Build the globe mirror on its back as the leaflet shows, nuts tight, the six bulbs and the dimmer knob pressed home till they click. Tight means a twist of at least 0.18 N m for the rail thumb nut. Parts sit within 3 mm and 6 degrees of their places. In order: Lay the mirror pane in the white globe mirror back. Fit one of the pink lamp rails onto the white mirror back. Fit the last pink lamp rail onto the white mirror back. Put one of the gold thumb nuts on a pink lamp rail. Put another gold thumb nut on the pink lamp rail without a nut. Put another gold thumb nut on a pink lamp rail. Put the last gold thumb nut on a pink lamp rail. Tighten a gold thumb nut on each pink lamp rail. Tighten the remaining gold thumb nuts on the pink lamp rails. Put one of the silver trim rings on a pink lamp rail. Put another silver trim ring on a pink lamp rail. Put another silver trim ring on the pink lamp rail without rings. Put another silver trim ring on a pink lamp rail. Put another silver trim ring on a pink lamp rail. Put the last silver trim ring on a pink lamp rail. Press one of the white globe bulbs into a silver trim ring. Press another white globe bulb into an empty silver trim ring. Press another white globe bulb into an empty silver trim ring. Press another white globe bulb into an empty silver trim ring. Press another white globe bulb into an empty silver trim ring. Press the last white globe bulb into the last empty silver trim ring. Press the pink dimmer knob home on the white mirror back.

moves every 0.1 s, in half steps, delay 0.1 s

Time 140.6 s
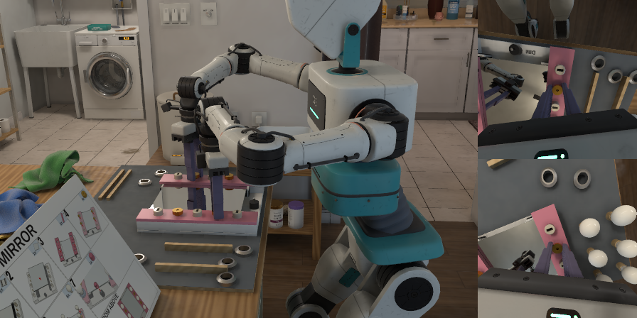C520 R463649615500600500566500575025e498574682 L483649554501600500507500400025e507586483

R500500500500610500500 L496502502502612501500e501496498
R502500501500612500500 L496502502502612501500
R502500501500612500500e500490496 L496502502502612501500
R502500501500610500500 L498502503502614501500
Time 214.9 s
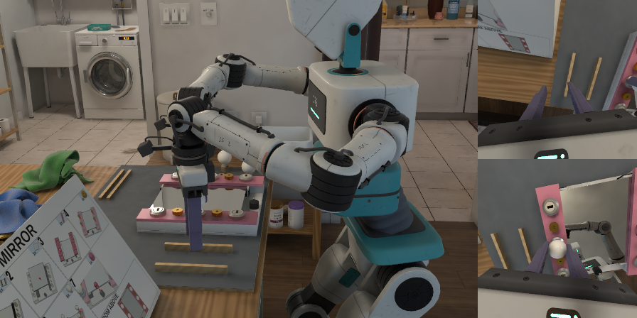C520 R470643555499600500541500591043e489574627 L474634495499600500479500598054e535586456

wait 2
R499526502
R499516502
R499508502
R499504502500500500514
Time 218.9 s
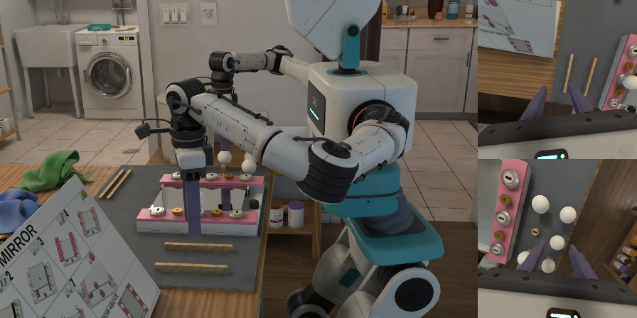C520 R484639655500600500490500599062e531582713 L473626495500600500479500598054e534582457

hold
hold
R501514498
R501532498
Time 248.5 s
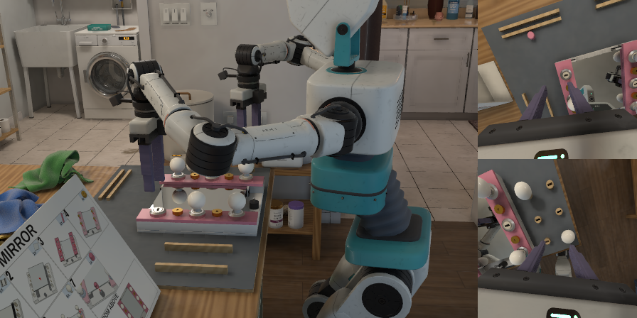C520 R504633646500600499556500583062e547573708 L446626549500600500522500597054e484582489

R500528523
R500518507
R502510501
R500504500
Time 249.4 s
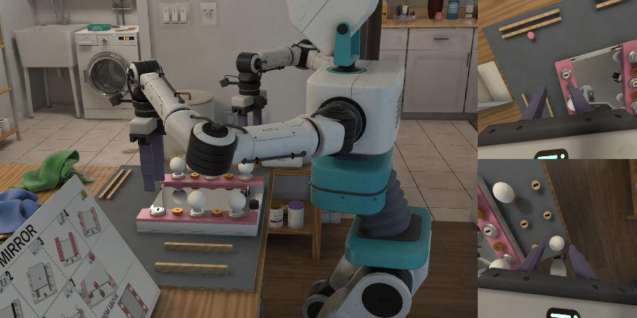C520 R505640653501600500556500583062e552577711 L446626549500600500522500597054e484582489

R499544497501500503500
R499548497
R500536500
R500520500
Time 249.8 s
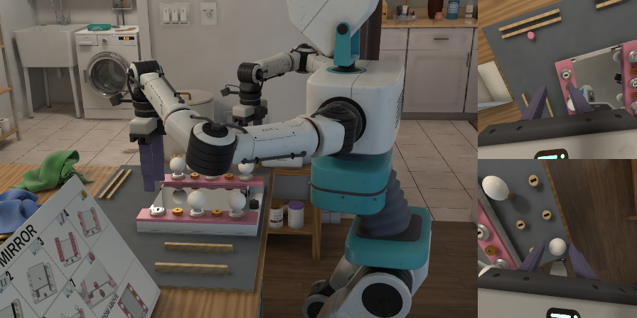C520 R505648653500600500556500583062e551581712 L446626549500600500522500597054e484582489

R500508500
hold
hold
R500500500500500500473
hold
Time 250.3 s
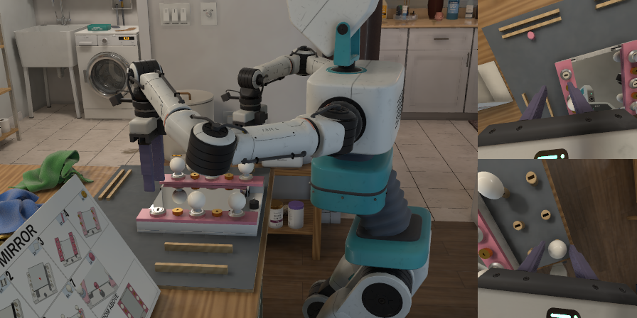C520 R505651653500600500556500583062e551582712 L446626549500600500522500597054e484582489

hold
hold
hold
hold
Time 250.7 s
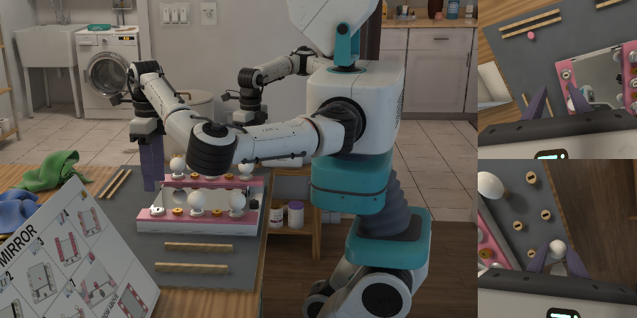C520 R505651653500600500556500583043e551582712 L446626549500600500522500597054e484582489

R500496500
R500484500
R498470496
R491462488
R481458473
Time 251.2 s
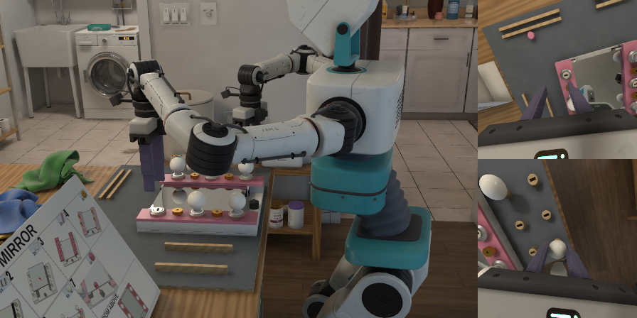C520 R505648653500600500556500583043e551581712 L446626549500600500522500597054e484582489

R460460449
R445466427e428472440
R438472416
R434474414
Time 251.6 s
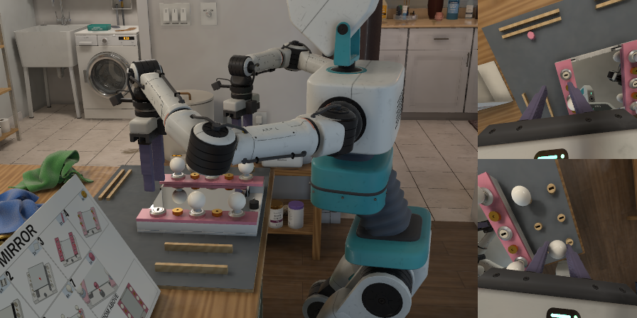C520 R497639642501600500556499583043e540576703 L446626549500600500522500597054e484582489

R434474414
R437476417
R443488426
R453502438
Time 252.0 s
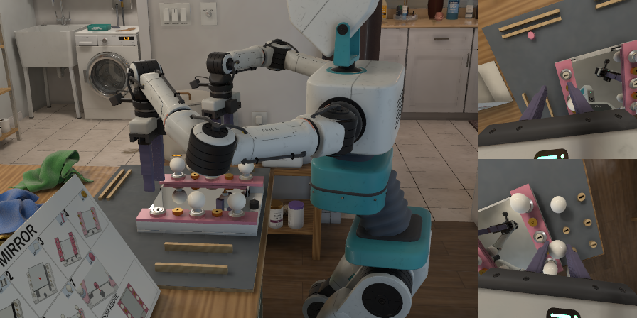C520 R483634623501600501556499583043e525572684 L446626549500600500522500597054e484582489

R470518464
R487526486
R497520498
R500512500
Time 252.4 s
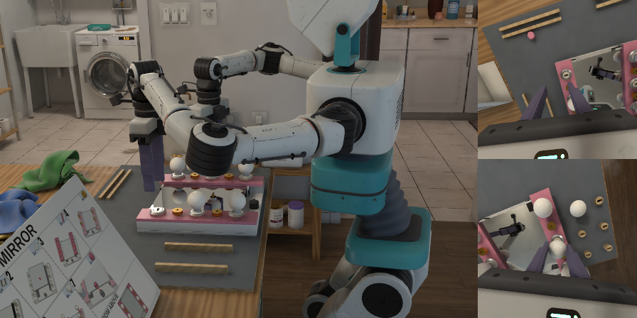C520 R476636614500600500556500583043e520574674 L446626549500600500522500597054e484582489

hold
hold
hold
R499500502
R496502502
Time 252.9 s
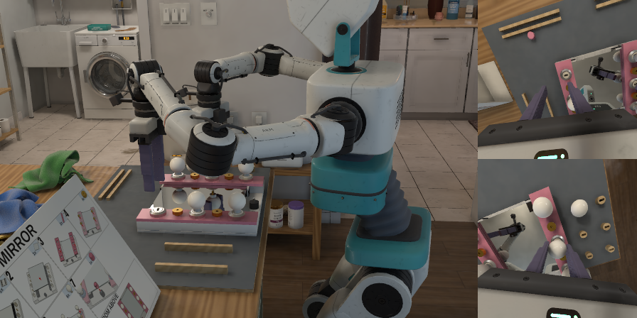C520 R476638614500600500556500583043e520575675 L446626549500600500522500597054e484582489

R496504502
hold
R500504500
R500508500
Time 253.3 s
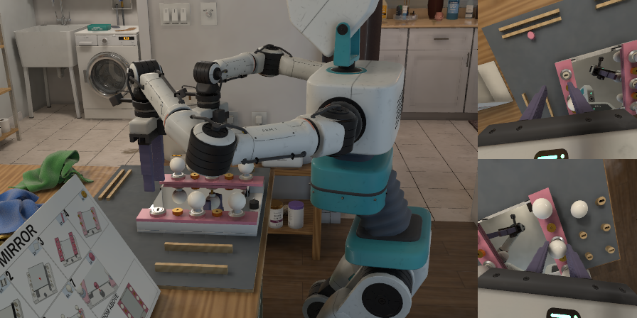C520 R475639614500600500556500583043e520575675 L446626549500600500522500597054e484582489

R500510500
R502510501
R502512501
R500512500
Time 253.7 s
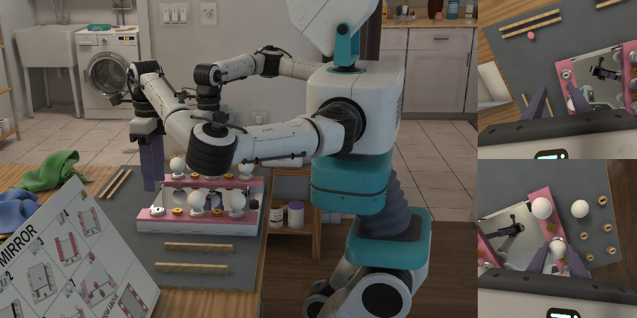C520 R476640614500600500556500583043e520576675 L446626549500600500522500597054e484582489

R500510500
R500510500
R500512500
R500516500
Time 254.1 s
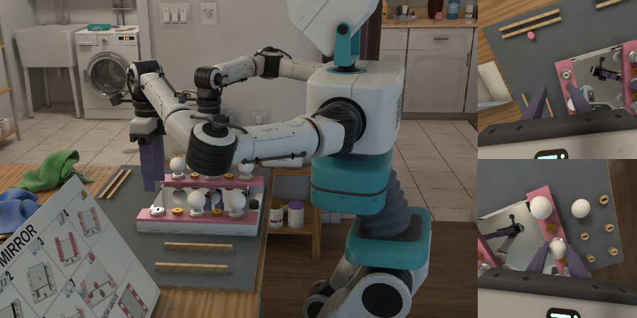C520 R476642614500600500556500583043e520577675 L446626549500600500522500597054e484582489

R500520500
R500524500
R500530500
R500534500
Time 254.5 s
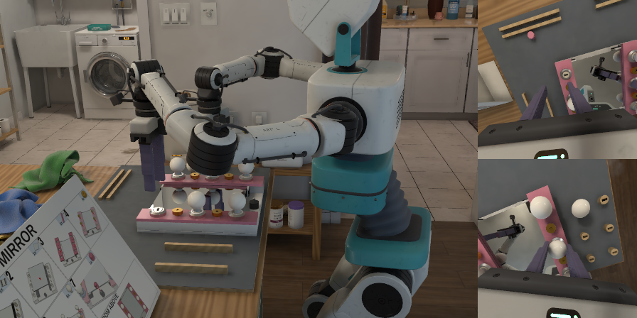C520 R476642614499600500556500583043e520577675 L446625549500600500522500597054e484582489

R499534502
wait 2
R499524502
R499516502
R499508502
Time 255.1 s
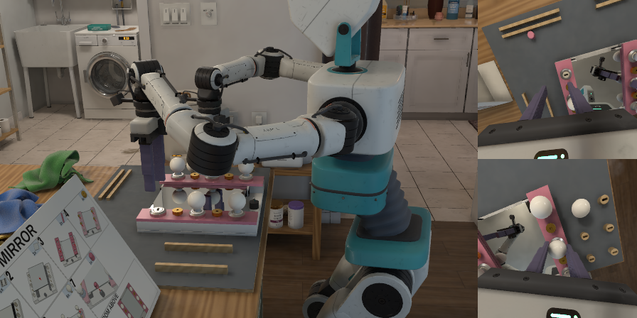C520 R476642614499600500556500583043e520577675 L446626549500600500522500597054e484582489

R499502502498500499514
hold
R497500501
hold
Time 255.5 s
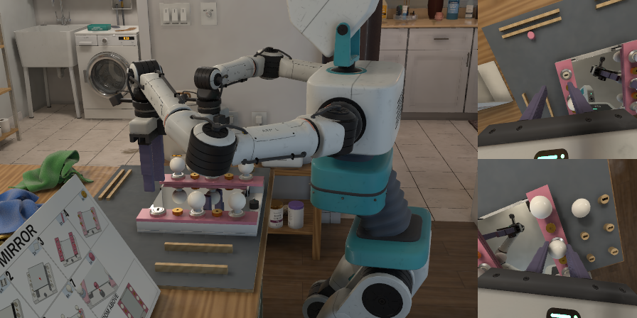C520 R476642614500600500556500583043e520577675 L446626549500600500522500597054e484582489

hold
hold
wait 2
R500486500 L503502515500500500508
R502468501 L506502534
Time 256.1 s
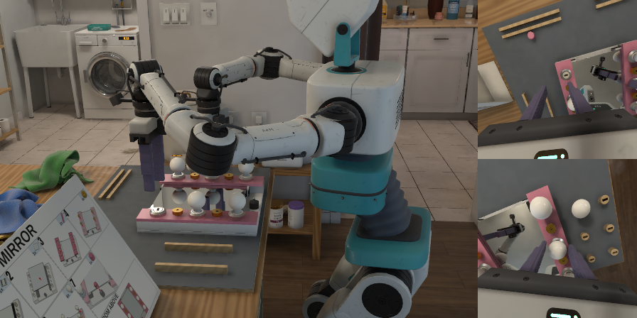C520 R475642614500600500556500583057e520577675 L446626549500600500522500597054e484582489

R505448503 L511500562e479488536
R512436507 L514502584e473474556
R536446521 L518502598e469476570
R566466538 L518502605
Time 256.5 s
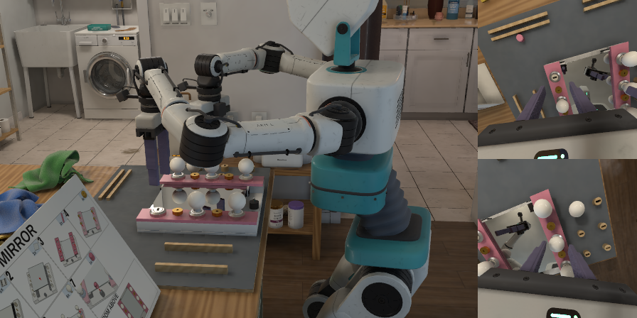C520 R477632615500600500556501583057e521572676 L448626562500600500522500597062e480579497

R584480551e545482570 L519502608
R594492554 L517502607
R596496553501500498500 L518502605
R597498556 L520504606
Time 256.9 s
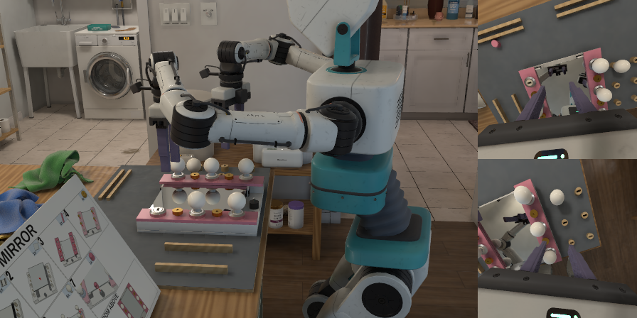C520 R494627625499600500556501583057e531568691 L452626585500600500522500597062e474577516

R597498556 L519502608e496488595
R597498556 L517502607
R594498554 L517502607
R585496549e576502548 L518504605
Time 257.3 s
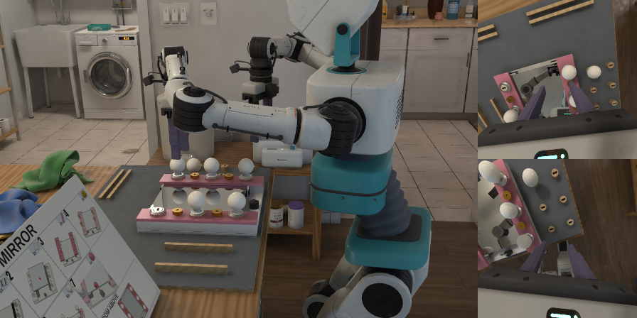C520 R515626637499600500556501583057e546569705 L456627609500600500522500597062e472575537

R564498537 L518508605
R540500523 L515516599
R519500511 L510534575
L507548548
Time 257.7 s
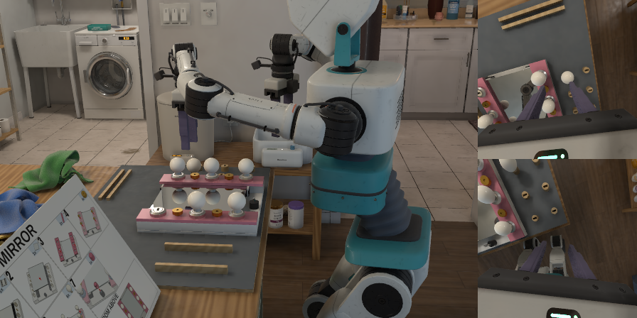C520 R529625646499600500556501583057e559570714 L460629631501600499522500597062e478575560

L503544523
L500534507e498510499
L498522499
L498510499
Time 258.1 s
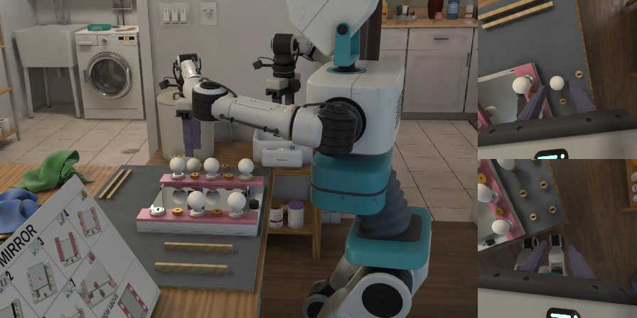C520 R529625646500600500556500583057e559570714 L461638638500600500522500597062e480579566

L498504499
L500502500
hold
hold
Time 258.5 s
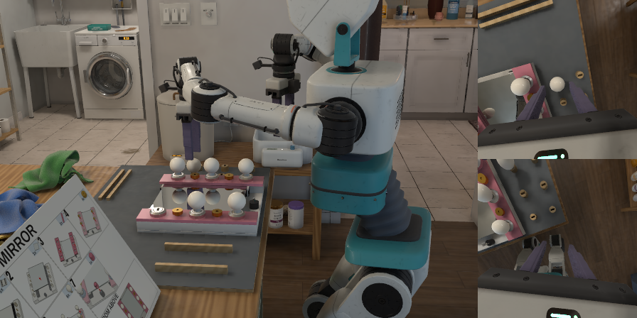C520 R530625646500600500556500583057e559570714 L461639638500600500522500597062e479580566

L500514500
L500532500
L498546499
L498548499
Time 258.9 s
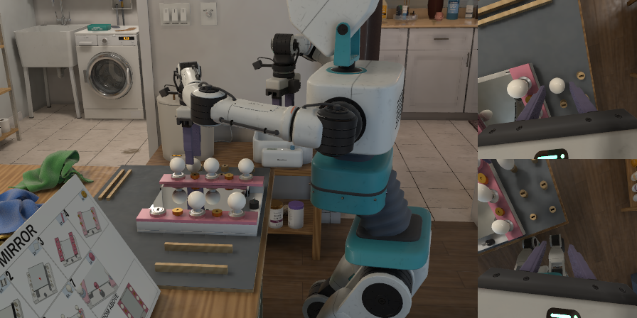C520 R530625646500600500556500583057e559570714 L460644638500600500522500597062e479582565

L500538500
L500522500
hold
hold
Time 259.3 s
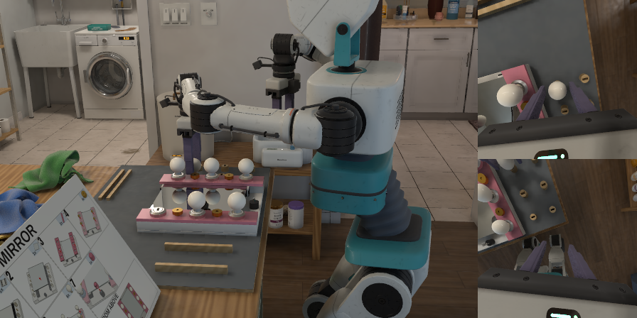C520 R529625646500600500556500583057e559570714 L460651638500600500522500597062e478586565

L500500500500500500472
hold
hold
hold
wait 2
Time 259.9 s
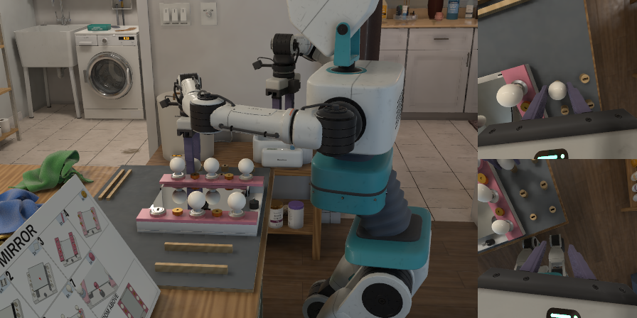C520 R530625646500600500556500583057e559570714 L460651638500600500522500597044e478586565

L500496500
L500484500
L500466500
L500438500
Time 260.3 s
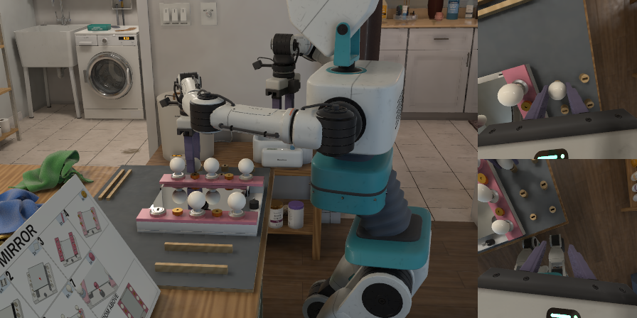C520 R529625646500600500556500583057e559570714 L460650638500600500522500597043e478586565

L502414501
L500398500e513440510
L501394498
L499406486
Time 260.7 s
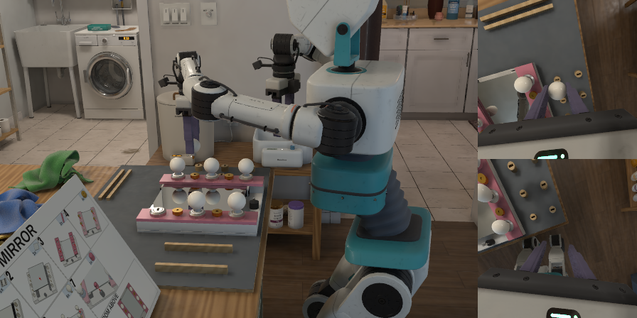C520 R529625646500600500556500583057e559570714 L460632638500600500522500597043e480576566

L495428469
L487460442
L482490418
L480512403e466510399
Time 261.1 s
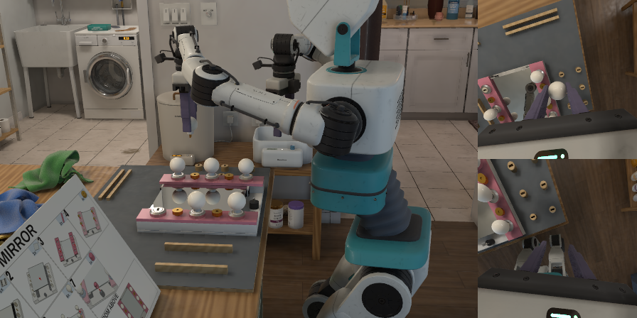C520 R530625646500600500556500583057e559570714 L459616631500600500522500597043e479569561

L479520396e471514398
L479524396e480520394
L479524396e488518401
L479522396
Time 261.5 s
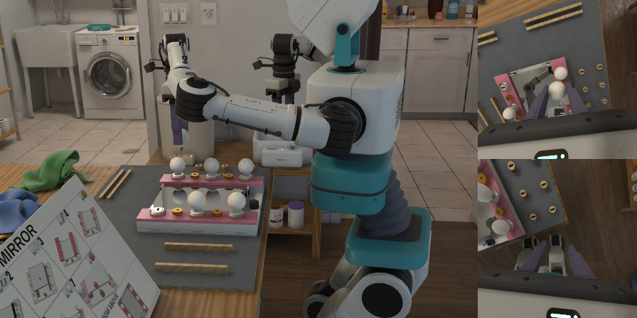C520 R530625646500600500556500583057e559570714 L455620609499600501522499597043e473572538

L479522396
L479524396
L479522396
L479522396
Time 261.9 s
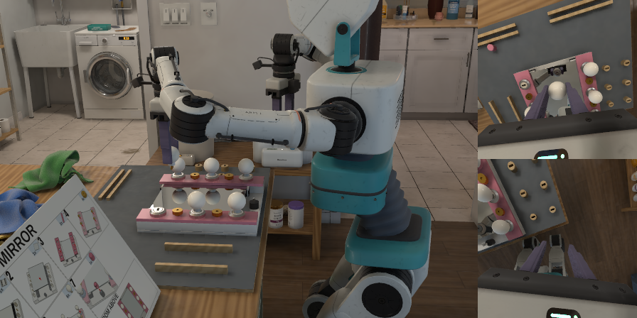C520 R529625646500600500556500583057e559570714 L450625586500600501522499597043e473577516

L480524398e528516415
L483532409e530514425
L485536427e527514442
L491536456
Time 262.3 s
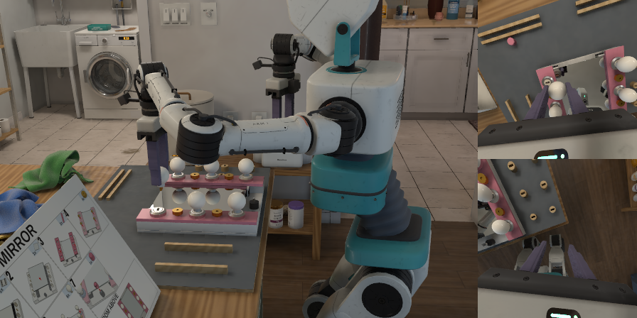C520 R529625646500600500556500583057e559570714 L446631564500600501522499597043e479581498

L497532482
L499520497
L500510500
L500504500
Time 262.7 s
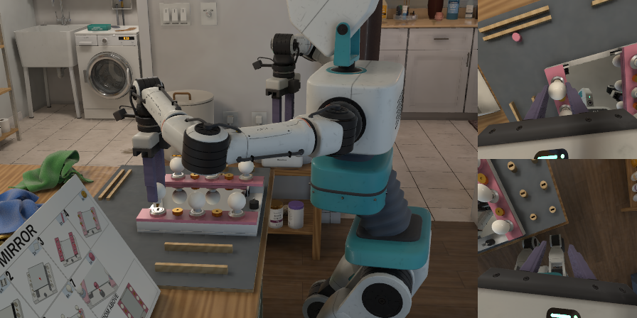C520 R529625646500600500556500583057e559570714 L445637558500600500522500597043e482584493

hold
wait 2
L499502502
L501506503
L502510501
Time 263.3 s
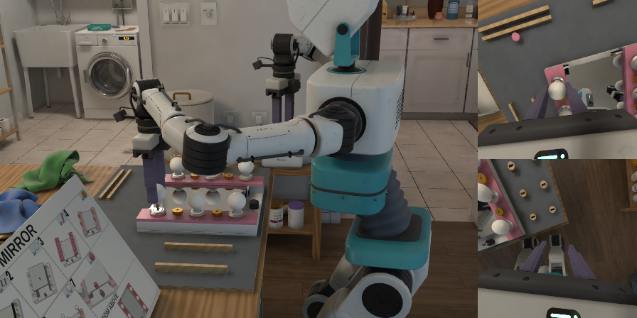C520 R530625646500600500556500583057e559570714 L445638558500600500522500597043e481584493

L500510500
L500510500
L500510500
L500510500
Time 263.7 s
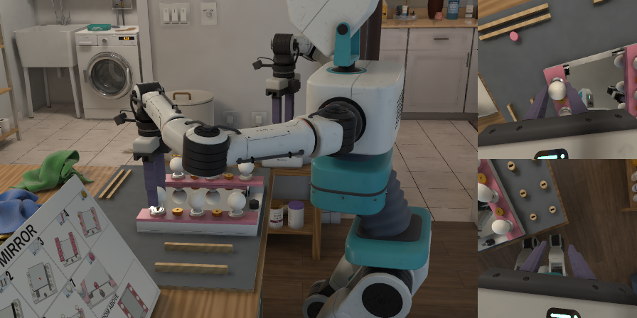C520 R529625646500600500556500583057e559570714 L445640558500600500522500597043e481585493

L500510500
L500510500
L500510500
L500514500
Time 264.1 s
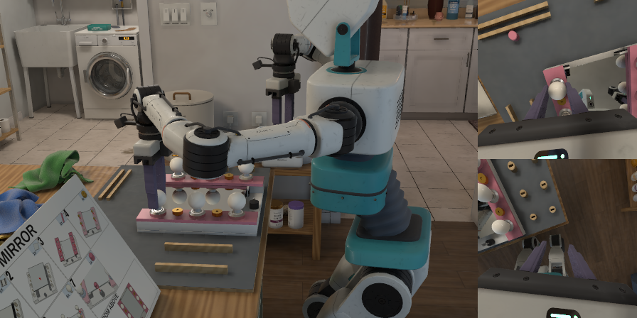C520 R530625646500600500556500583057e559570714 L445642558500600500522500597043e482586493

L500518500
L500524500
L500528500
L500532500
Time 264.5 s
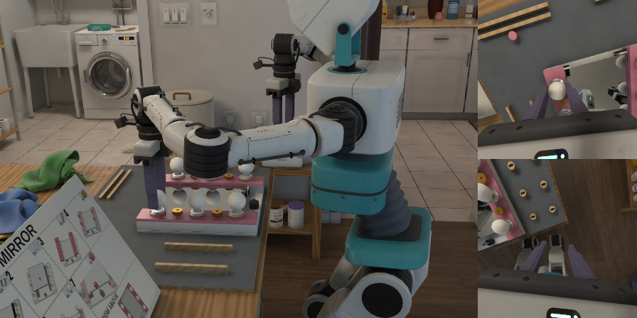C520 R530625646500600500556500583057e559570714 L445642558499600500522500597043e482586493

L502536501
hold
hold
L502526501
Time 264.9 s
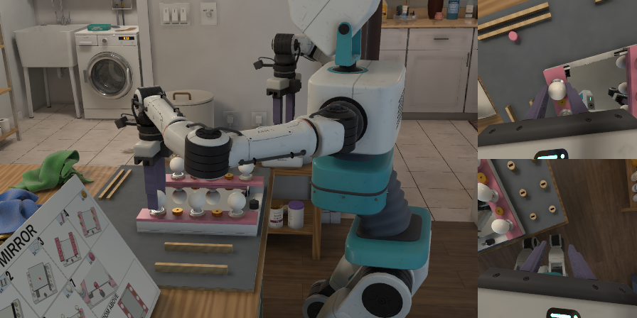C520 R530625646500600500556500583057e559570714 L445642558499600500522500598043e482586493

L502516501
L502508501
L502502501499500497514
hold
